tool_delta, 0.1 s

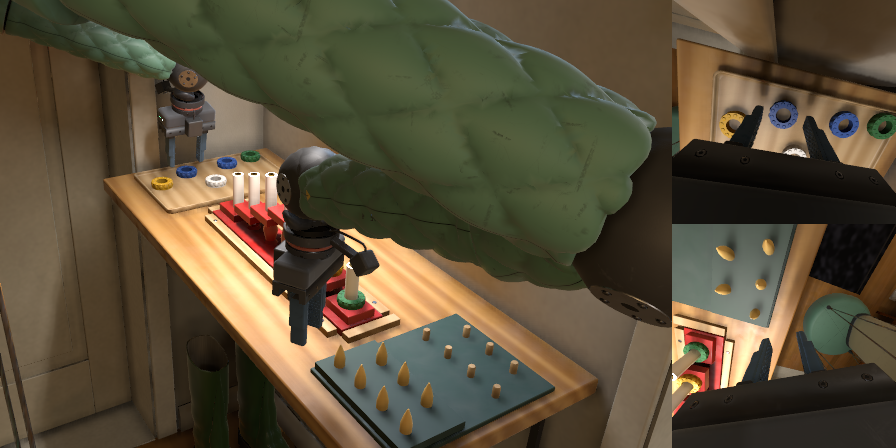R -8 578 804, -1 100 0, -43 -1 -90, 35. L -294 640 1491, -10 98 15, 83 0 56, 57. Base. Camera 684, 2 47 88, 100 -5 0

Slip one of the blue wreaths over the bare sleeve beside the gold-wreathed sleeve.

L499500503 B500500500
